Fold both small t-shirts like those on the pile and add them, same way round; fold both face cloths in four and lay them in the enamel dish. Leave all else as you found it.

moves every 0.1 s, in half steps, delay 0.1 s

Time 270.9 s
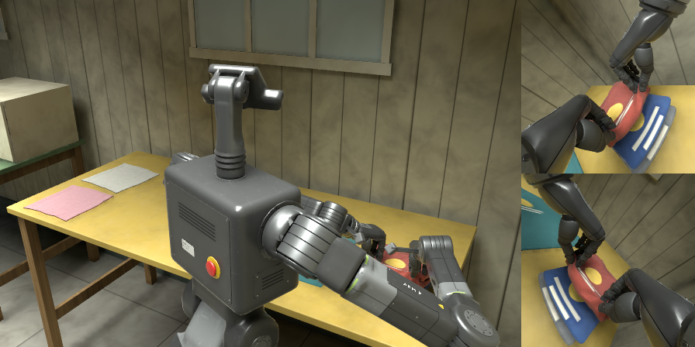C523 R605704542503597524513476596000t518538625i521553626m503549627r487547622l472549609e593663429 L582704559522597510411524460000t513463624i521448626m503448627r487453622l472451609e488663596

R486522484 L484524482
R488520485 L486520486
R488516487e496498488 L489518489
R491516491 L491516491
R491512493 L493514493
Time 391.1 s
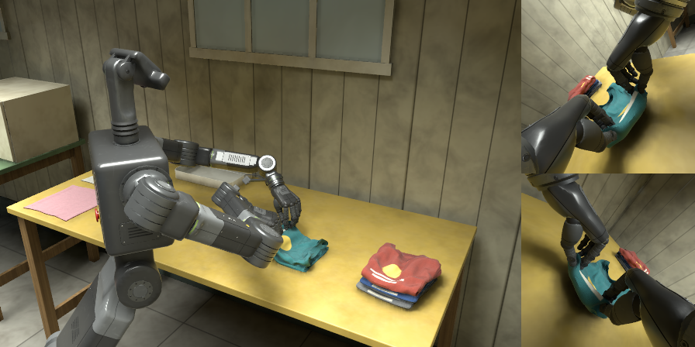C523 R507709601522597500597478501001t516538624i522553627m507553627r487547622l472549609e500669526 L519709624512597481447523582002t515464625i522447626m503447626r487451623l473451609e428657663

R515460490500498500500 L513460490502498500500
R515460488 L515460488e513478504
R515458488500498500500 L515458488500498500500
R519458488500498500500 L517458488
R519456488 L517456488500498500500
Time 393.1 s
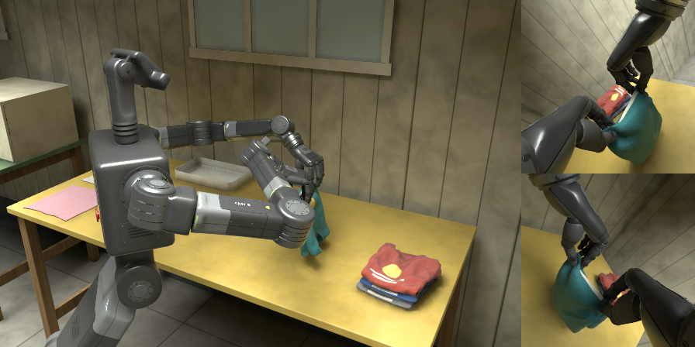C523 R531667589522597504595478521000t516538624i522553627m507553627r487547622l472549609e519642506 L538667614515598484432522570002t515464625i522447626m503447626r487451623l473451609e443636662

R528460486500482500500t505541476 L511460489500482498500
R530462486500480500500 L511462489500480500500
R530464486500480500500 L511464491500480500500
R530466486502480500500 L511466491500478500500
R529468488502480500500 L509470489500480500500
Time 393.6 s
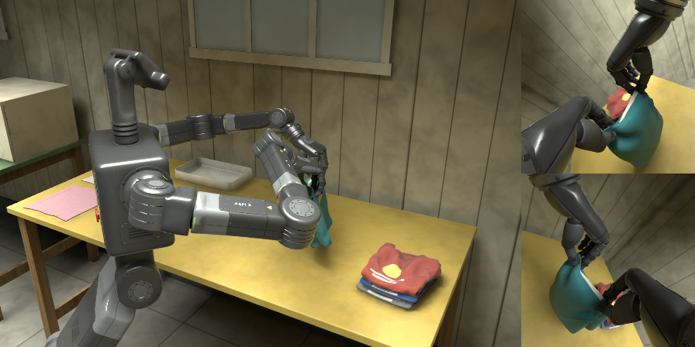C523 R539658586521598508590478537000t517538624i522553627m507553627r487547622l472549609e521638497 L542658613518597486421523557002t515464625i522447626m503447626r487451623l473451609e444631662

R519480492 L505480491500488500500
hold
R498498500500498500500
hold
hold
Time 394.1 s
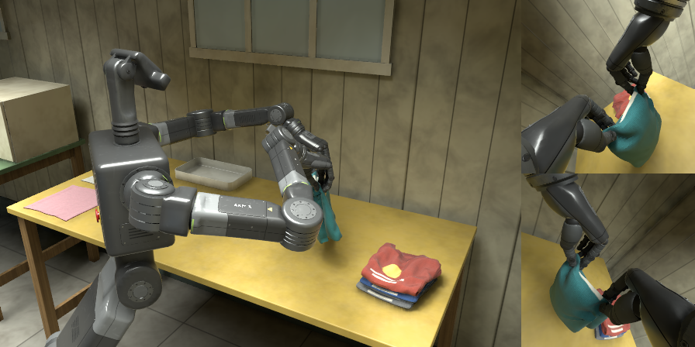C523 R542655585520597510587478543000t517538624i522554627m507553627r487547622l472549609e521637494 L543655612519597488417523551002t514464625i522448626m503447626r487451623l473451609e445629662

hold
hold
hold
hold
hold
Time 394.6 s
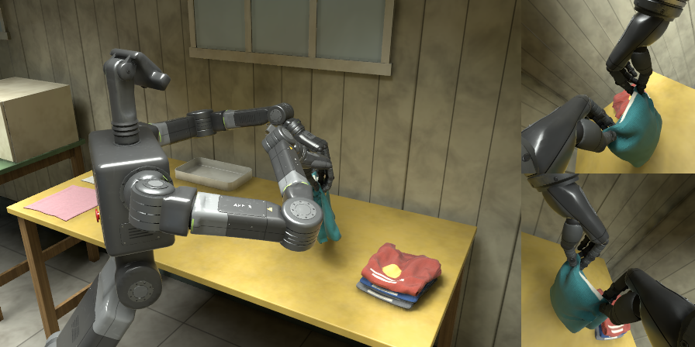C523 R542655585520597510587478543000t517538624i522554627m507553627r487547622l472549609e521637494 L543655612519597488417523552002t514464625i522448626m503447626r487451623l473451609e445629662

hold
hold
hold
hold
hold
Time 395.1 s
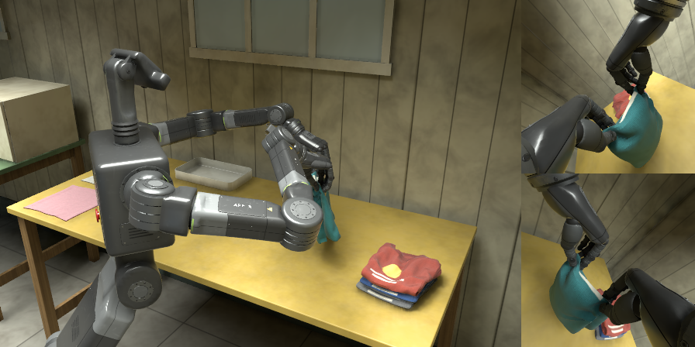C523 R542655585520597510587478543000t517538624i522554627m507553627r487547622l472549609e521637494 L543655612519597487417523552002t514464625i522448626m503447626r487451623l473451609e445629662

hold
hold
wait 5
R511488495500492500500 L503486496502492500500
R525478491500484500500 L509478491502484500500
R534472485500482500500 L514474486500480500500
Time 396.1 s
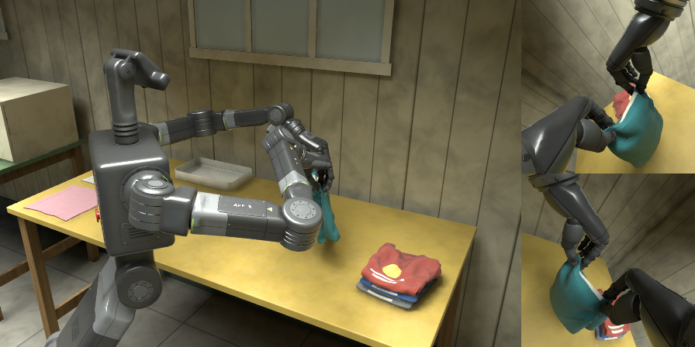C523 R544654585520598510586478546000t517538624i522554627m507553627r487547621l472549609e522636492 L543654612520597489416523549002t514464625i522447626m503447626r487451623l473451609e446627662

R534476485500482500500 L516476486500480500500
R533478490502482500500e501486474 L517476488500482500500
R533478492502480500500 L515476490500482500500
R533476494502480498500 L515480490500482500500
R533480494500482500500 L515482490502482500500
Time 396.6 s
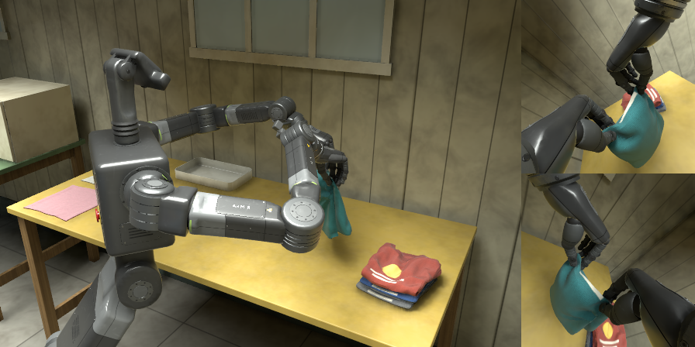C523 R553649583518598514577478560000t517538624i522554627m507553627r487547621l472549609e522633486 L548648609521597492409522534002t514464625i522447626m503447626r487451623l473451609e449623659

R531482494500484500500 L517480490502482498500
R533482494500484500500 L517480492500482498500
R534482496502482500500 L519482490500482500500e520480481
R534482496502482500500 L517482490500482500500e520480481
R532484496500484498500 L517484490500484500500e518486482
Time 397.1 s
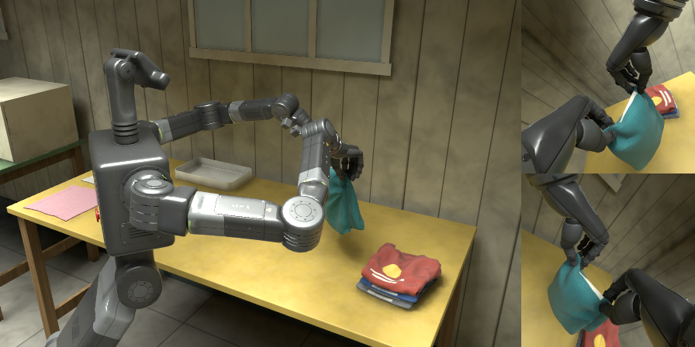C523 R562645582515598516567478571000t518538624i522554627m507553627r487547621l472549609e522631485 L553644607522597495404522519002t514463625i522447626m503447627r487451623l473451609e454619655

R530484496500486498500 L517486492500484500500e516486482
R528486498500486500500 L517486492500486500500e518484480
R528490498500486500500 L515490492502486500500e518488480
R528490498502484500500 L515490492502486500500e518494480
R526490499502486500500 L515490492500486500500e518492480
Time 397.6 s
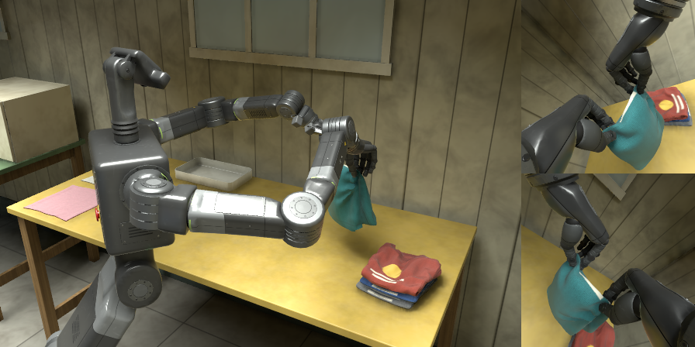C523 R570642581513598518557478579000t518538624i522554627m507553627r487547621l472549609e522629487 L558642605522598499403522506002t514463625i522447626m503446627r487451623l473451609e459615650

R524488499500488500500 L515490494500486498500e516492480
R524488501500488498500 L513490494500486498500i497527486e514492482
R522490499502488498500 L511492493500488500500e516494480
R520498499500488500500 L511496495500490500500
R520492499500490500500 L513492492500490500500
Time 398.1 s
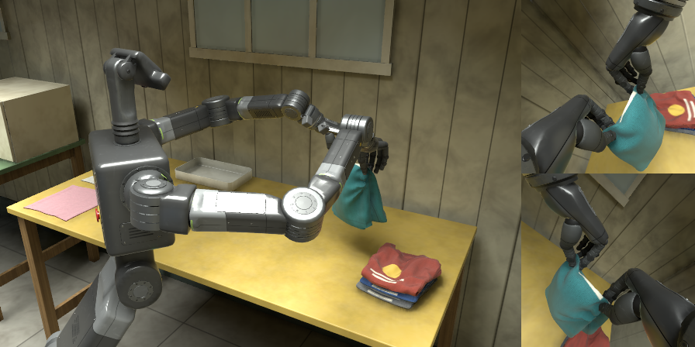C523 R577640581511597520547477585000t518538624i522554627m507552627r487547621l472549609e522628491 L562640603522598501403522495002t514463624i521447626m503446627r487451623l473451609e463613645

R518494500500492500500 L512494496500490500500
R510496501500494500500
hold
hold
hold
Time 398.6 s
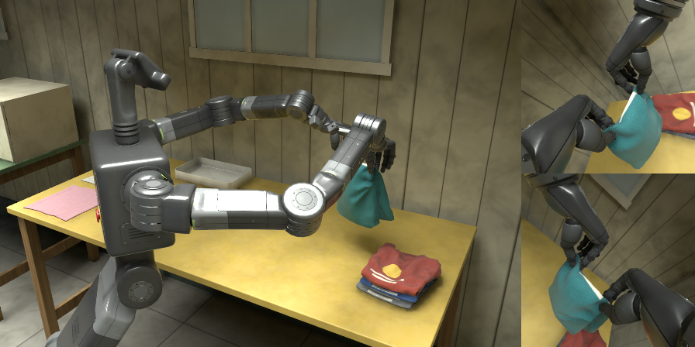C523 R580640582509597520543478588000t518538624i522554627m507552627r487547621l472549609e523627493 L564640603522598502403522490002t514463624i521447626m503446627r487451623l473451609e464613642

hold
hold
hold
L496498501
hold
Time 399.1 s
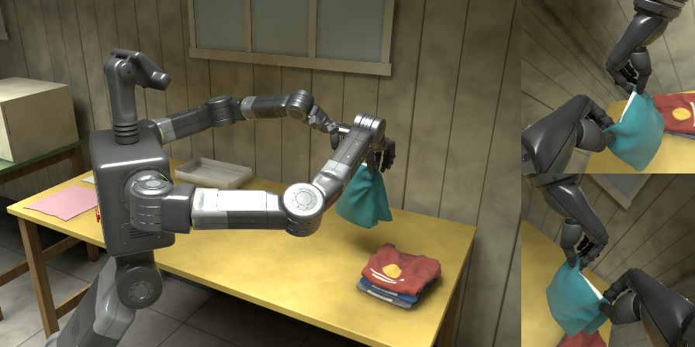C523 R580640582510597520543478588000t518538624i522554627m507552627r487547621l472549609e523627493 L564640603522597502403522490002t514463624i521447626m503446627r487451623l473451609e464613642

hold
hold
hold
hold
hold
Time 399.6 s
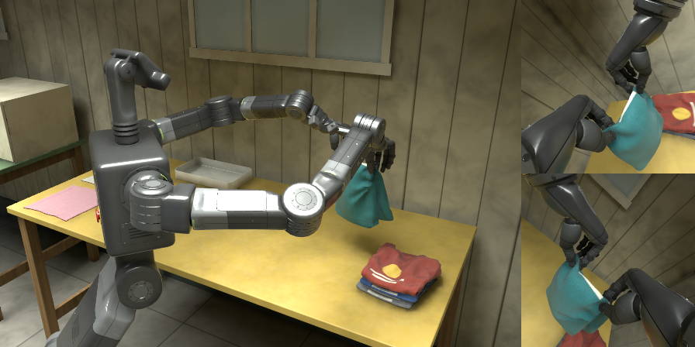C523 R580640581510597520543478588000t518538624i522554627m507552627r487547621l472549609e523627493 L564640603522597502403522490002t514463625i521447626m503446627r487451623l473451609e464613643

hold
hold
hold
hold
hold
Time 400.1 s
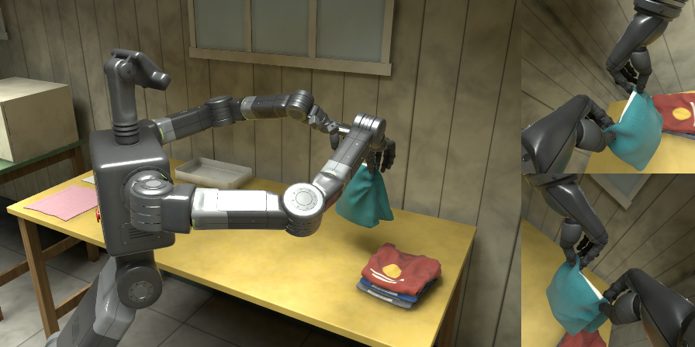C523 R580640582510597520543478588000t518538624i522554627m507552627r487547621l472549609e523627493 L564640603522597502403522490002t514463624i521447626m503447627r487451623l473451609e464613643

hold
hold
hold
hold
hold
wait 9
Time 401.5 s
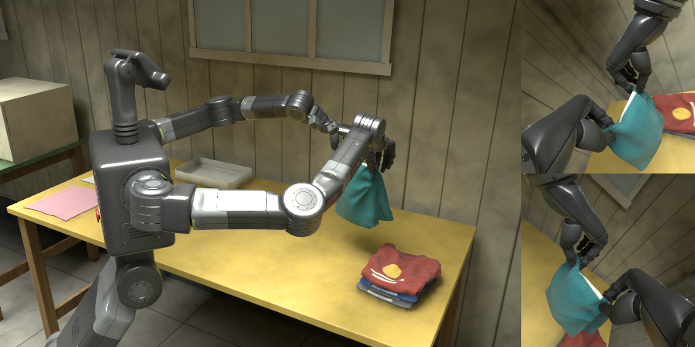C523 R580640582510597520543478588000t518538624i522554627m507552627r487547621l472549609e523627493 L564640603522597502403522490002t514463624i521447626m503446627r487451623l473451609e464613643

hold
hold
hold
hold
hold
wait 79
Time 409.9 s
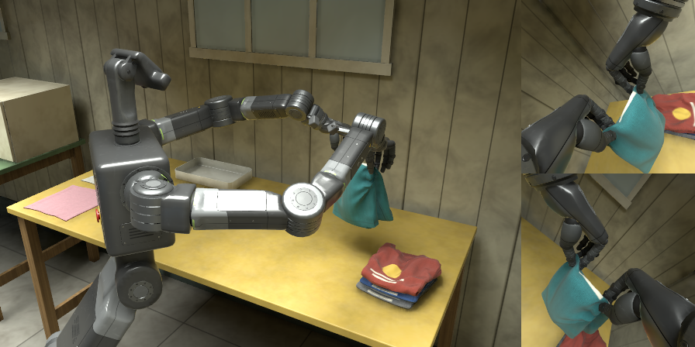C523 R580640582510597520543478588000t518538624i522554627m507552627r487547621l472549609e523627493 L564640603522597502403522490002t514463624i521447626m503447627r487451623l473451609e464613643

hold
hold
hold
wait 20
B501497502
B504489506
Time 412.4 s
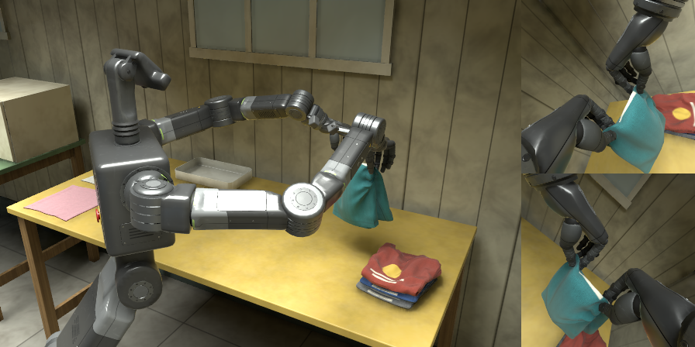C523 R580640582510597520543478588000t518538624i522554627m507552627r487547621l472549609e523627493 L564639603522597502403522490002t514463624i521447626m503447627r487451623l473451609e464613642

B508480511
B512471515
B516462520
B520454524
B522449528
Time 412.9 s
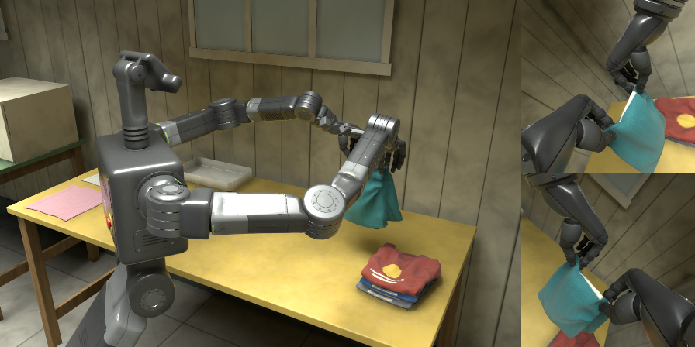C523 R591640579508597521537478590000t518538624i522554627m507552627r487547621l472549609e539627487 L573640599522597503404522484001t514463624i521447626m503447627r487451623l473451609e471613632

B524444530
B525441532
B526440533
B526441532
B525442531
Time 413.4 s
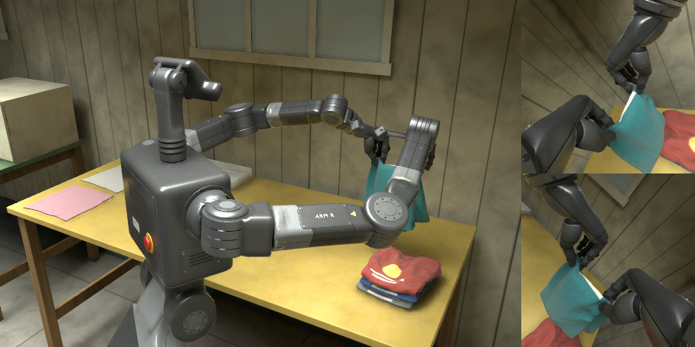C523 R609640576506597522527477594000t518538624i522554627m507552627r487547621l472549609e564627480 L589640594521597506406522474002t514463624i521447626m503446627r487451623l473451609e482613618

B524444530
B522449528
B519456524
B515463520
B512471516
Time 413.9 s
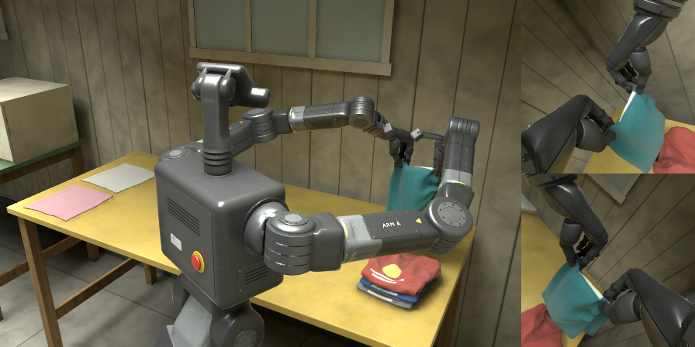C523 R628640576503597522517477596000t519538624i522554627m507552627r487547621l472549609e597627475 L606640591521598508410522464002t514463624i521447626m503446627r487451623l473451609e498613602

B508481510
B504490505
hold
hold
hold
